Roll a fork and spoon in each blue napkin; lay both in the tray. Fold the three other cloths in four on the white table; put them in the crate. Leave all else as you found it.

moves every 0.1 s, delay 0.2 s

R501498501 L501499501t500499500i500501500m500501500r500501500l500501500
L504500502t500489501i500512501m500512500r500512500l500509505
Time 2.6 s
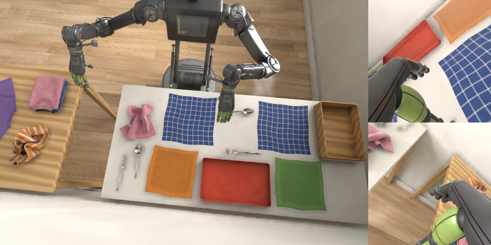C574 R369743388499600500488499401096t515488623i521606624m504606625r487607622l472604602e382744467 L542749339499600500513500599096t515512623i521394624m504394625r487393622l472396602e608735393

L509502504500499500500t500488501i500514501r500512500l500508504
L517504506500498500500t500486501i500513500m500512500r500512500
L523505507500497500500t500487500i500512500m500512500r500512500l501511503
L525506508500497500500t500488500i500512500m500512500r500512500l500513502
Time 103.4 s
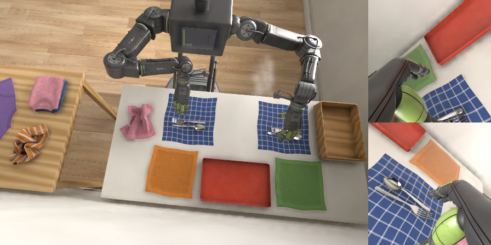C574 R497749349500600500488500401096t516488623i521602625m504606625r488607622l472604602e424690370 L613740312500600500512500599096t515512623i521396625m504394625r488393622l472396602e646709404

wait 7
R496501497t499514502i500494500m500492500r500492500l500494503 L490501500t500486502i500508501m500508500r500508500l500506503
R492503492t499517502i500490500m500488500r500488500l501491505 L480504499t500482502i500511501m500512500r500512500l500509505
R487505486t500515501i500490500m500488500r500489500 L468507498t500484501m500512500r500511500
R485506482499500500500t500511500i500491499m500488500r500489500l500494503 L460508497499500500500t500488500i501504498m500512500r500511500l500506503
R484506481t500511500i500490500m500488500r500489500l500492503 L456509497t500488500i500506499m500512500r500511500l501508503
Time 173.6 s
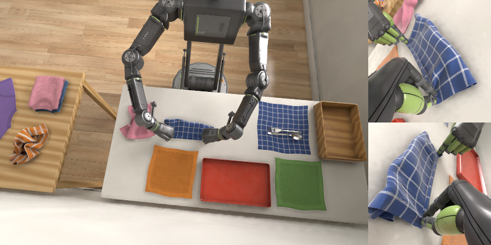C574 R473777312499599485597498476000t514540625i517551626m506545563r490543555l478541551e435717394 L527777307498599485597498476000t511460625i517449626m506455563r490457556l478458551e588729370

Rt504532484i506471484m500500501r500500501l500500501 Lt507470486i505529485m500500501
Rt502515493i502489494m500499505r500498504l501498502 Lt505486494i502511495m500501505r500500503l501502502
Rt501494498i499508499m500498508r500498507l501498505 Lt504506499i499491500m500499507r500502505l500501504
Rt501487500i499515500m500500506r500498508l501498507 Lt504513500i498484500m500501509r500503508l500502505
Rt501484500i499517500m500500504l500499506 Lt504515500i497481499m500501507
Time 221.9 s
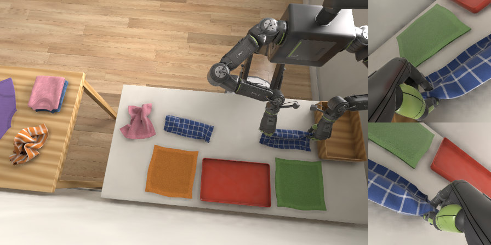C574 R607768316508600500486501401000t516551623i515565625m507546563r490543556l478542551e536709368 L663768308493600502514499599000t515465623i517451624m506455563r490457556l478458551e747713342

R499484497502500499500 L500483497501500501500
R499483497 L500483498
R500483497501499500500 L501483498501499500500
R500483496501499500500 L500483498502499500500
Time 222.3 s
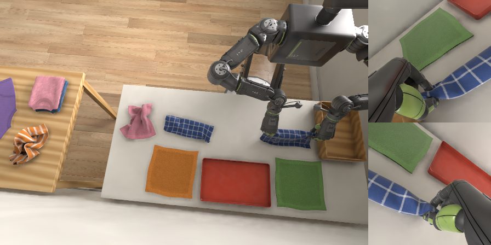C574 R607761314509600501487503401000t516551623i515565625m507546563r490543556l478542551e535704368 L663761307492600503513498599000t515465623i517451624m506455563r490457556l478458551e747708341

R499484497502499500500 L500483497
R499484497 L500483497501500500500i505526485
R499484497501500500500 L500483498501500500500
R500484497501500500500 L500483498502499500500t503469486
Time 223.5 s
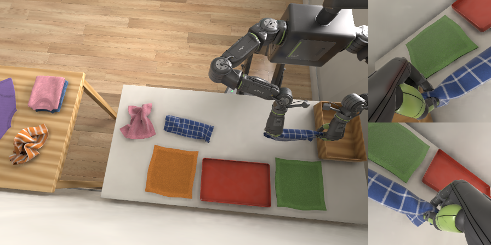C574 R606749311509599506489507401000t516551623i515565625m507546563r490543556l478542551e536698367 L663749304492599507512494599000t515465624i517451624m506455563r490457556l478458551e746702340

hold
Lt504466485
Li506528484
B501498500
Lt504465484i506529483 B504490500
B508479500
B513468500
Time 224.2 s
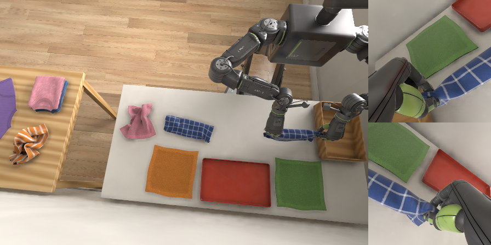C574 R606749311509599506489507401000t516551623i515565625m507546563r490543556l478542551e535698367 L663749304492599507512494599000t515466625i517452625m506455563r490457556l478458551e746702340

B517459500
B521450499
B523444499
L500499501 B525442500
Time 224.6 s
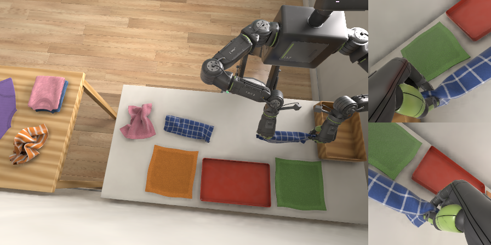C574 R594749307509599506489507401000t516551623i515565625m507546563r490543556l478542551e522698364 L650749301492599507512494599000t515466625i517452625m506455563r490457556l478458551e732702336

B525441500
B524441500
B523444500
B521449500
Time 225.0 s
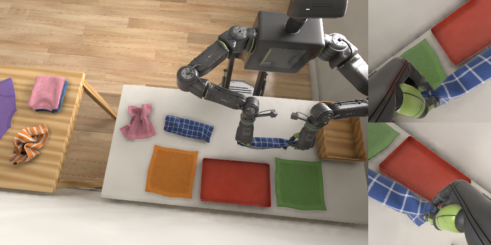C574 R567749300509599506489507401000t516551623i515565625m507546563r490543556l478542551e496698356 L623749293492599507512494599000t515466625i517452625m506455563r490457556l478458551e707702329

B518457500
B514465500
B510476500
B505488500
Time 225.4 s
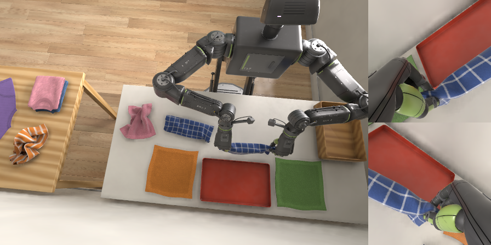C574 R541749293510599506489507401000t516551623i515565625m507546563r490543556l478542551e470698349 L598749286492599507512494599000t515466625i517452625m506455563r490457556l478458551e680702322

hold
hold
hold
hold
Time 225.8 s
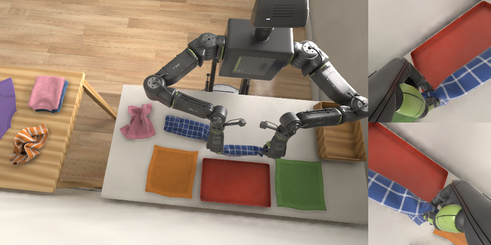C574 R537749292509599506489507401000t516551623i515565625m507546563r490543556l478542551e467698347 L593749285492599507512494599000t515466625i517452625m506455563r490457556l478458551e677702321

hold
hold
hold
hold
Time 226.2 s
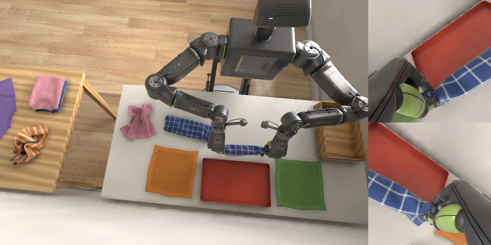C574 R537749292509599506489507401000t516551623i515565625m507546563r490543556l478542551e467698348 L594749285492599507512494599000t515466625i517452625m506455563r490457556l478458551e677702321

hold
hold
hold
hold
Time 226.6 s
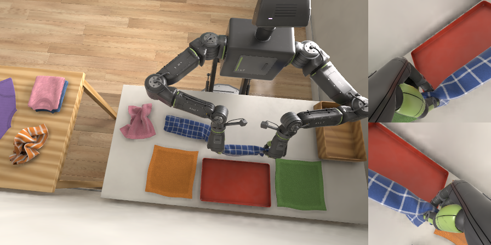C574 R537749292509599506489507401000t516551623i515565625m507546563r490543556l478542551e466698348 L594749285492599507512494599000t515466625i517452625m506455563r490457556l478458551e677702321

hold
L500499501
R500499499 L500499499
R500499496 L500499496
R499499491501500500500 L500499491501500500500
R499499487 L499499486
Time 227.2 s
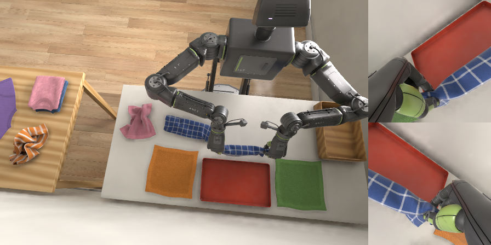C574 R537749291509599506489507401000t516551623i515565625m507546563r490543556l478542551e467698348 L593749284492599507512494599000t515466625i517452625m506455563r490457556l478458551e677702321

R499499484 L499500484501500500500
R499499483501500500500 L499500483
R499499483 L499499483501500500500
R499499484 L499499483
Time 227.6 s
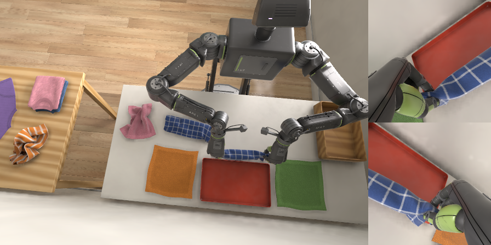C574 R537749285509599507489508401000t516551623i515565625m507546563r490543556l478542551e468698346 L593749278492599509512492599000t515466625i517452625m506455563r490457556l478458551e675702320

R499500484500501499500 L499500483501500500500
R498501484501501499500 L499500483
R498502484501500500500 L499501484501500499500
R499504484502500500500 L499503484501500499500
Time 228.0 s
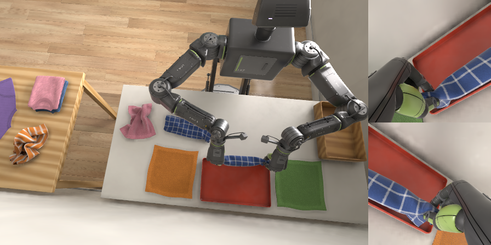C574 R536749277510599509488510401000t516551623i515565625m507546563r490543556l478542551e471699343 L592749270492599511512490599000t515466625i517452625m506455563r490457556l478458551e672703318

R499506485502500500500e510499492 L499505484502500500500
R499507486502500500500e508502493 L499507485502500500500e490500495
R498507486502500500500e509505493 L499508486502500500500
R498508486502500500500e509506492 L499508486502500500500
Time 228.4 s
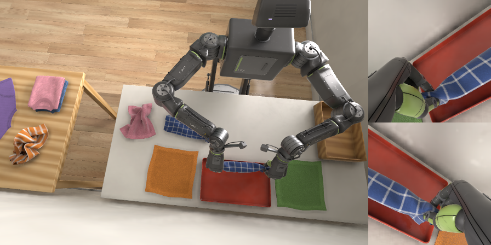C574 R535752270510599512488513402000t516551623i515565625m507546563r490543556l478542551e474699340 L591752263493599514512487598000t515466625i517452625m506455563r490457556l478458551e668704316

R499510487502500500500e510504492 L499510487502500500500
R499511488 L499510487501500500500
R499509488 L499509487501500500500
R498509488500500500500 L500510487
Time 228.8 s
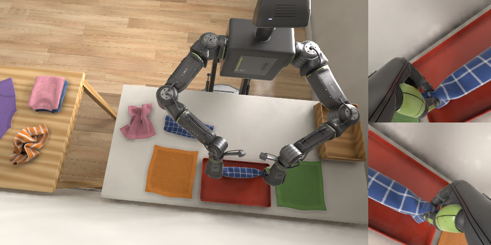C574 R534756264510598516488517402000t516551623i515565625m507546563r490543556l478542551e478701337 L590756256493598517512484598000t515466625i517452625m506455563r490457556l478458551e664705314

R498509487 L499509487
R499508486 L499509486500500500500
R499508487 L499508486
R499508487 L499508487
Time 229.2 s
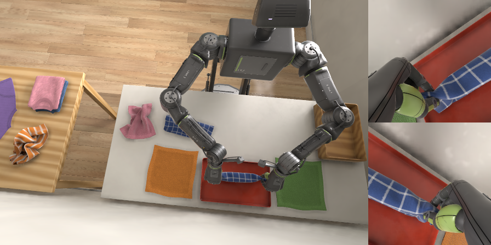C574 R533761258510598516488517402000t516551623i515565625m507546563r490543556l478542551e482704335 L590761250493598518512483598000t515466625i517452625m506455563r490457556l478458551e659707313

R499508487 L499508487
R498509487 L499509487
R499510488 L499510487
R499510488 L499510488
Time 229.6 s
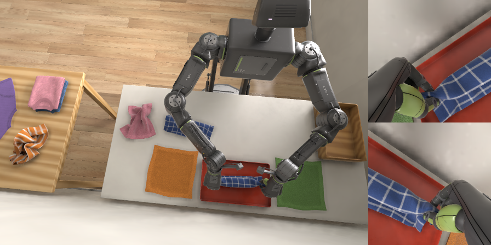C574 R533765252510598516488517402000t516551623i515565625m507546563r490543556l478542551e486706332 L589765244493598518512482598000t515466625i517452625m506455563r490457556l478458551e654710311

R499510488 L499510488499500500500
R498510489498500500500 L499511488498500500500
R499510489497500500500 L500511489497500500500
R499511490496501500500 L499511490496500500500
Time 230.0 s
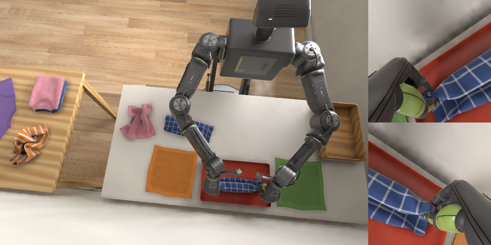C574 R532770246510598516489517402000t516551623i515565625m507546563r490543556l478542551e491709330 L588770238493598518512483598000t515466625i517452625m506455563r490457556l478458551e648712310

R499511492496500500500 L499510491496500500500
R499508494496500501500 L499508494496500500500
R500504496 L500505497
hold
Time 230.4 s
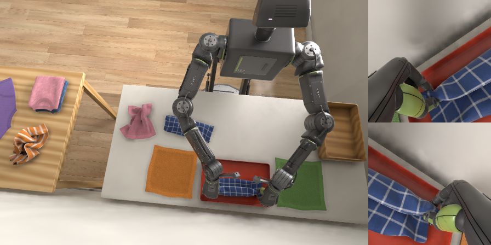C574 R531775241510599510488511401000t516551623i515565625m507546563r490543556l478542551e495713329 L588775233493599513512488599000t515466625i517452625m506455563r490457556l478458551e644716310

R500499501 L501499501499500500500
hold
hold
L500499501
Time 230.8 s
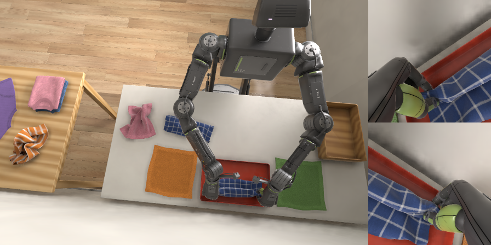C574 R531776240510599510488511401000t516551623i515565625m507546563r490543556l478542551e495714328 L588776232493599511512490599000t515466625i517452625m506455563r490457556l478458551e644716310

R500499501499500500500
R500499502498500500500 L500498502498500500500
R500498502496500500500 L500498502496500500500
R500497503494500500500e492497503 L501497503494500501500e510497501
R499497503492500501500 L500497504492500501500
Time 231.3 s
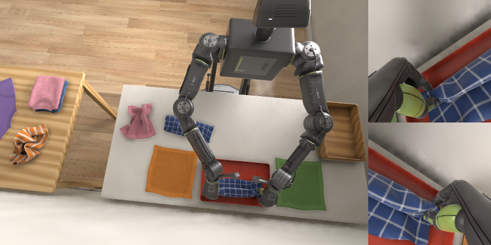C574 R531776240510599508488509401000t516551623i515565625m507546563r490543556l478542551e495714329 L588776232493599510512491599000t515466625i517452625m506455563r490457556l478458551e644716310

R500496503491500501500 L500496504491500501500
R500497504491500501500 L500497504491500501500
R500498504491500500500 L501497504491500501500
R500498504491500500500 L500497505491500501500
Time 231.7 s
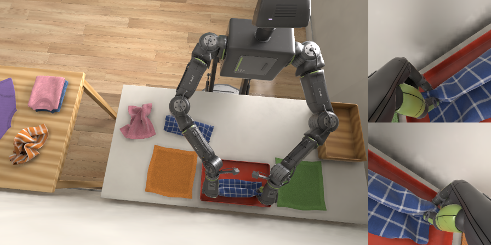C574 R531775241508600497488498401000t516551623i515565625m507546563r490543556l478542551e490713331 L588775233491600499512502599000t515466625i517452625m506455563r490457556l478458551e650716311

R500498504491500501500 L500497505491500501500
R500497505491500501500 L500498505491500501500
R501498505491500501500 L500499505491500501500
R500498505491500501500e494504504 L501498505491500501500
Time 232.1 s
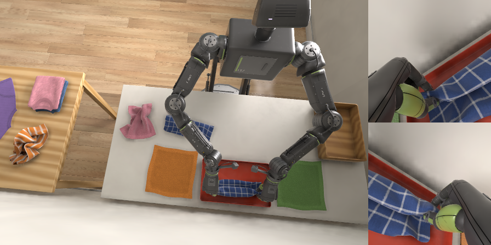C574 R531775241507598484488485402000t516551623i515565625m507546563r490543556l478542551e485714334 L588774234490598486511515598000t515465625i517451625m506455563r490457556l478458551e655717313

R501498505491500501500 L501498505491501501500
R500498505490500500500 L501498505491501501500e507505504
R500499505491500500500 L500498505491500501500
R500498505491500501500 L500499505491500501500
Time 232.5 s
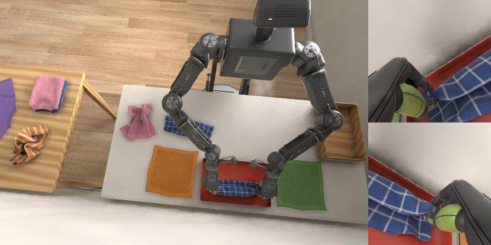C574 R532774243505595469489470405000t516551623i515565625m507546563r490543556l478542551e481718337 L588774235488595472512530595000t515465625i517451625m506455563r490457556l478458551e660721315

R501499505491501501500 L501500505491500501500
R501500506491501501500 L501499506491500501500
R501500506491500501500 L500499507491500501500
R500500507491500501500 L500500507491500501500
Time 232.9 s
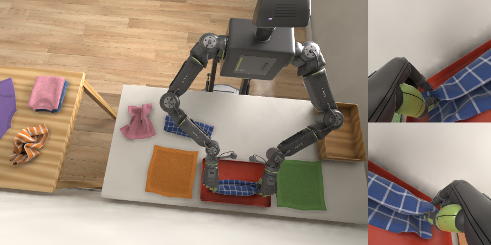C574 R532774244504590457489458410000t516551623i515565625m507546563r490543556l478542551e479723340 L588774236486590459511542590000t515465625i517451625m506455563r490457556l478458551e663725318

R500501507491500501500 L501501507491500501500i506530483
R501502508490500501500 L501501508490500501500
R501501507491500501500 L501501507491500501500
R501501507492500500500 L500502507492500501500t504464484i506531482e501508504
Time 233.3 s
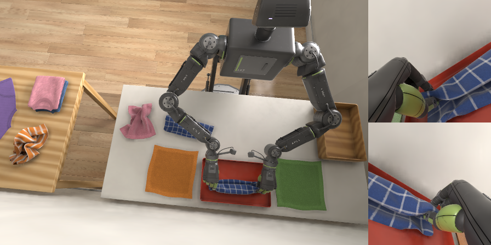C574 R532774246502585447490447416000t516551623i515565625m507546563r490543556l478542551e478727343 L588774238485585449510552585000t515465625i517451625m506455563r490457556l478458551e665729320

R501502507494500500500 L500502507494500500500t504463483
R500504507496500500500e500505503 L501503507496500500500
R500502505497500500500 L501502506i506532481
R500501505 L501502504498500500500
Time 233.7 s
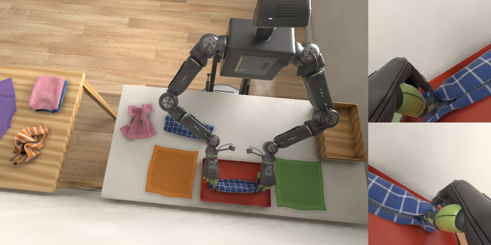C574 R532775248501578437490438422000t516551623i515565625m507546563r490543556l478542551e478732346 L588775240484578440509562578000t515465625i517451625m506455563r490457556l478458551e666733322

R500500503 L500501503
hold
hold
R501499501
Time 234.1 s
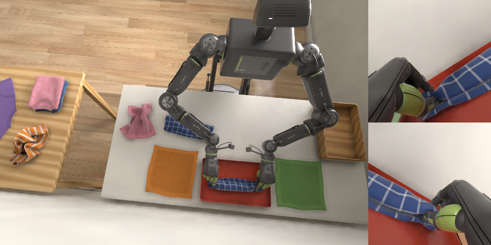C574 R532776250501576435490436424000t516551623i515565625m507546563r490543556l478542551e477733346 L589776242484576438509564576000t515465625i517451625m506455563r490457556l478458551e666735323

hold
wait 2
R500497501500500501500t503520489i504476490m500499500r500500501l500500501 L500497500501500500500t503468486i505526485m500500501r500500501l500500501
R500496500501500501500t500495500i501493498m500498503r500499504l500500503 L501495500502500500500t501492496i500502498m500501505r500500503l501501503
R500495501502500501500t500469503i500514501m499498508r500498509l501498506 L501494501502500500500t500520500i498473501m500501509r500502508l501502507
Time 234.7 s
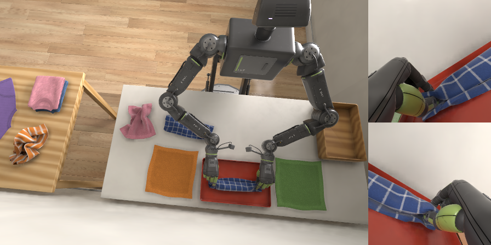C574 R532776250501576435490436424000t516551623i515565625m507546563r490543556l478542551e477733346 L589776242484576438509564576000t515465625i517451625m506455563r490457556l478458551e666735323

R500494502502500500500t500460502i500523501m499499509r500499506l501498507 L501495502502500500500t500531500i498465501m500499507r500501506l500502505
R500495502502500500500t500465501i499524501m500500507l500499503 L501495501502500500500t500531500i499467500m500499504r500501503
R500496501503500500500t499475499i500511500m500500504r500500502l500500502 L500495501503500500500t500519499i500483499m500500502r500500502l500500502
R500498501503500500500t499479498r500499503 L500497501503500500500t499514499i500494499m500501503r500500502
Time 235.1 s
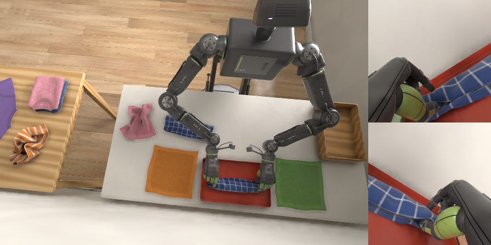C574 R532774250501578437491437423016t516529625i515577626m506543570r490541563l479540557e477731346 L589774242484578440509562578020t515477625i515429626m506456571r490459563l479460557e667733323

R500499501503500500500t498480498r500500502 L500498501502500500500t499512499r500500502
R500499502503500500500t499482498r500499501l500500501 L500497501502500500500r500500502l501500501
R500499502503500500500 L500497501503500500500t499508499r500501501
R500499502t499488499 L500496501503500499500r500501501
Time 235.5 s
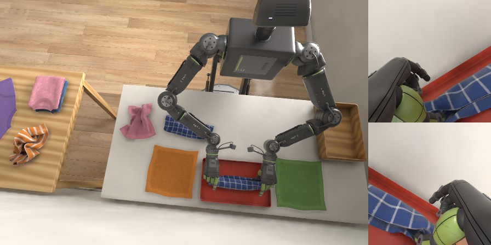C574 R532772250501580440491440420041t516510624i515588626m506543574r490541566l478540558e476729345 L589772242484580442509559580044t515493624i515413625m506456574r490459565l478460558e667731322

R500499502502500500500l501499501 L500496502502500499500t500503500
R500498502503500500500t498494500 L500495502502500500500t500497500
R501497502503500500500t499497500 L500495502502500500500t500494501
R501496502502500500500t499500500 L500494502502500500500t500494501
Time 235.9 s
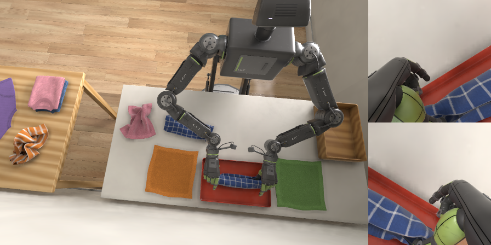C574 R532771250501582443490444418052t515499623i515588626m506543574r490540566l479539560e476727345 L589771243485583446510556582051t515500624i515412625m506456574r490460566l479461559e668729321

R500495502502500499500t500503500 L500495502502500500500
R500494502502500499500t500507501 L500494502502500500500
R500493503502500500500t501507501 L501494502503500500500
R500491504504500500500t501506501 L501491503504500500500
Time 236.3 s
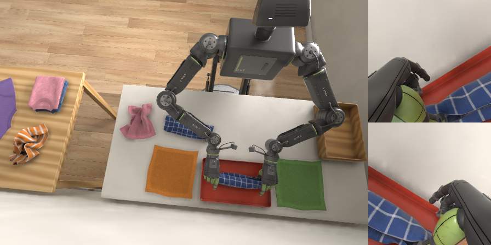C574 R532770251502584446490447416052t514498623i515588626m506543574r490540566l479539560e475726344 L589770243485584448510553584045t515494624i515412625m506456574r490460566l479461559e668728321

R500487505506500499500e497483496 L501487505506500499500
R501483507510500499500e497478495 L501482508510500499500
R501480510513500499500e497475495 L502480510513500499500
R502478513515500499500e497474496 L501478512515500498500
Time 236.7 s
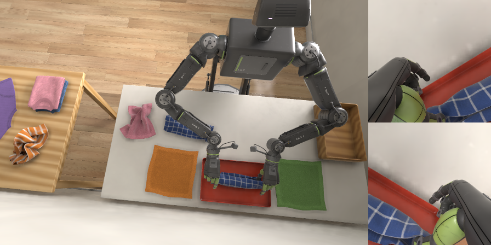C574 R533767252503587451489452413045t515505624i515588626m506543574r490540566l479539560e474721344 L589767244485587454510548587045t515494625i515412625m506456574r490460566l479461559e669724320

R502479514515500499500 L501480514515500498500
R501486509509500499500 L501486510509500499500
R501495504 Le499492498
R501499501501500500500 L500499501501500500500
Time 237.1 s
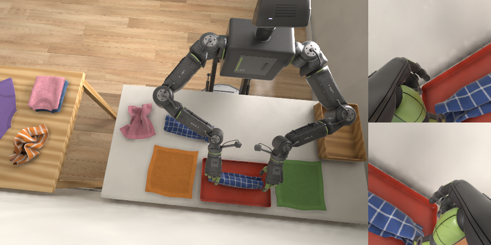C574 R533758258505596472488472405045t515506625i515588626m506543574r490540566l479539560e473710342 L590758250488596474512527596044t515494625i515412625m506456574r490460566l479461559e670714318

hold
R500499501
hold
B498494500
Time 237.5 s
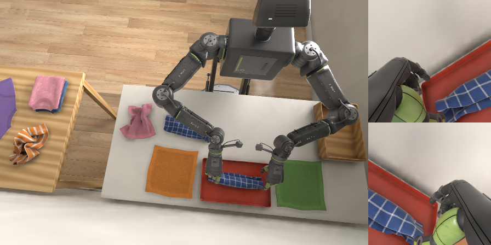C574 R534758259505596473488474404045t515506625i515588626m506543574r490540566l479539560e473710342 L590758251488596476512526596044t515494625i515412625m506456574r490460566l479461559e670712318

B493484500
B488473500
B484463500
B481454500
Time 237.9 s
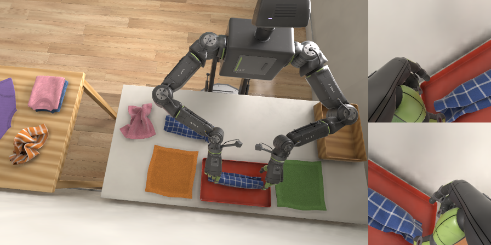C574 R532758260504596473488474404045t515506625i515588626m506543574r490540566l479539560e470710343 L589758252487596476511525596044t515494625i515412625m506456574r490460566l479461559e667712319

B478446500
B476442500
B475440501
B475440501
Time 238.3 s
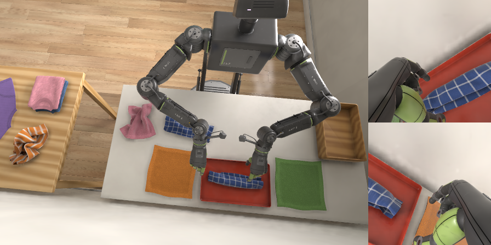C574 R510758272505596473488474404045t515506625i515588626m506543574r490540566l479539560e446710357 L567757264488596476512526596044t515494625i515412625m506456574r490460566l479461559e643712332

B476442500
B477446500
B480452500
B483460500
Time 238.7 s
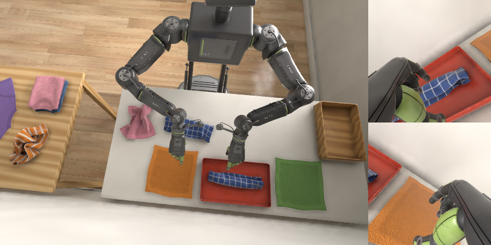C574 R489758284505596473488474404045t515506625i515588626m506543574r490540566l479539560e428710367 L545757276488596476511526596044t515494625i515412625m506456574r490460566l479461559e625712343

B487469500
B492480500
hold
hold
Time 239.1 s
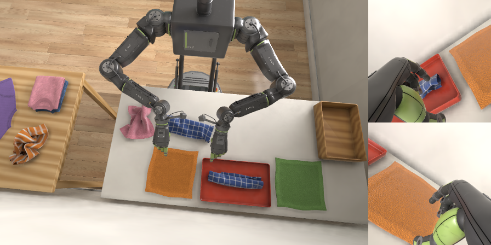C574 R472758294505596473488474404045t515506625i515588626m506543574r490540566l479539560e412710376 L528757286488596476512526596044t515494625i515412625m506456574r490460566l479461559e609713353

hold
hold
hold
hold
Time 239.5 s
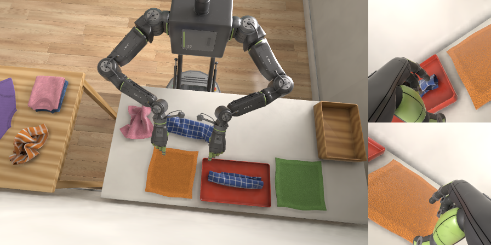C574 R471758294505596473489474404045t515506625i515588626m506543574r490540566l479539560e410710377 L528758286488596476511525596044t515494625i515412625m506456574r490460566l479461559e607713354

hold
hold
hold
hold
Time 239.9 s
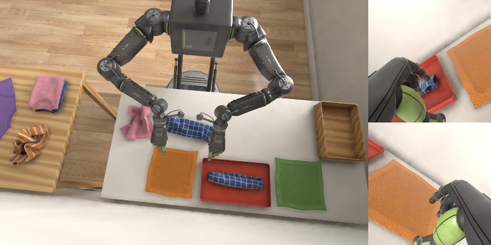C574 R470758294505596473488474404045t515506625i515588626m506543574r490540566l479539560e410710377 L527757287488596476512526596044t515494625i515412625m506456574r490460566l479461559e607713353

R501499508501501500500 L500500507501501500500
R501500516503501499500 L501500514503501500500
R501501524504502499500 L502501521505502499500
R502502530506503499500 L501502526506503499500
